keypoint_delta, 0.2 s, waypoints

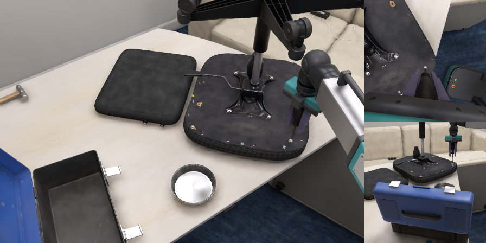R 340 915 749, 0 100 0, 62 0 -79, 32. Camera 1070, -3 76 65, 100 3 0

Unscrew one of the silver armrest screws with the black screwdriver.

R500500500527500478473500521
